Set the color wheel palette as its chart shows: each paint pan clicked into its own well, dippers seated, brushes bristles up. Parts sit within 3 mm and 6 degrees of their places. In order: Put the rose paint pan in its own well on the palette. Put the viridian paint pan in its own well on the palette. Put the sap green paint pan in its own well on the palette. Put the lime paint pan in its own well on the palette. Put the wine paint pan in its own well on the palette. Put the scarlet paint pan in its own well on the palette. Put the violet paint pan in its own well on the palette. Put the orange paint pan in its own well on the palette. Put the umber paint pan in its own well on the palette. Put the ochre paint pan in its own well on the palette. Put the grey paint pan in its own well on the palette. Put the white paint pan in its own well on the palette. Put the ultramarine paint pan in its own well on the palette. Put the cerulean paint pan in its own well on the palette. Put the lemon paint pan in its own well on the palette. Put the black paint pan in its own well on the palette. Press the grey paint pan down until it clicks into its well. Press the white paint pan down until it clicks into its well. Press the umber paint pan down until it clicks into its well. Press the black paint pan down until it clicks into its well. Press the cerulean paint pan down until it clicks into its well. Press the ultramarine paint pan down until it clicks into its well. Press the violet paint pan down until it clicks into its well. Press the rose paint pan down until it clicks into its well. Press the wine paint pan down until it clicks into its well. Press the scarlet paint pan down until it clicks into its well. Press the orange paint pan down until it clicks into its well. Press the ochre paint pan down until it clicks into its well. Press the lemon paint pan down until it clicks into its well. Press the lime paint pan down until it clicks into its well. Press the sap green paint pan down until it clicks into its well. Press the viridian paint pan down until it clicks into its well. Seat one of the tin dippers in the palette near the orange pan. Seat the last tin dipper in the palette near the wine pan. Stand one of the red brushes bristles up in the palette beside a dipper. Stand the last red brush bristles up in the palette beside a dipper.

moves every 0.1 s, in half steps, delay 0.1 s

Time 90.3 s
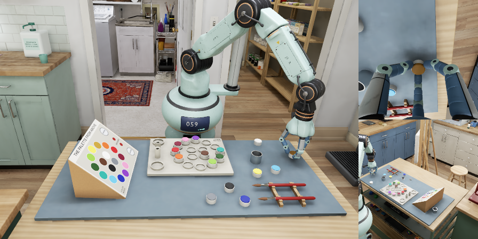C527 R614635453500600500581500441025t500480645i518511645m482510646e567515499

R408468481500484500500
R402474480500482500500
R400478480500480502500
R402482480500480502500
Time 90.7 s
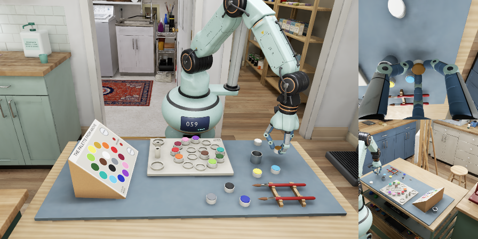C527 R595628449501600500587499451025t500480645i519510645m482510646e556507500

R400486480500480502500
R400488482500482502500
R398490481500482502500
R400492480500480502500
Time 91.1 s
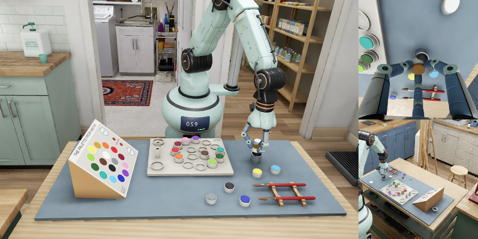C527 R573625444500600500594500465025t500480645i519510645m482510646e545503501

R398494479500480502500
R398496479500480502500
R400498482502480502500
R400500480502480502500
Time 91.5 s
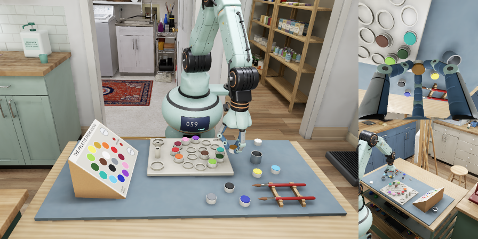C527 R551624440500600500598500480025t500480645i519510645m482510646e535501501

R400504480500482500500
R398506479500482500500
R402510480500480502500i485493493m515493493
R409516483500482502500
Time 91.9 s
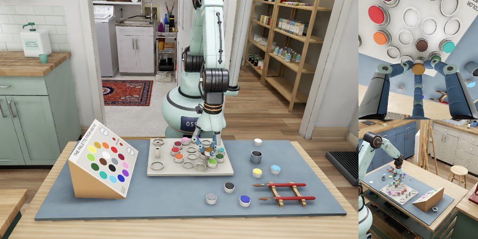C527 R529624435501600500600499494025t500480645i519510645m482510646e526502498

R437520489500486502500
R463522493498492502500
R484516496498496502500
R496508499
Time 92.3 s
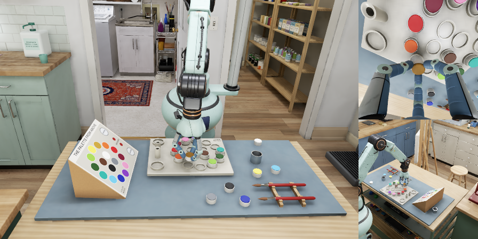C527 R514628432500600500600500505025t500480645i518511645m482510646e520505494

hold
hold
hold
R502510498
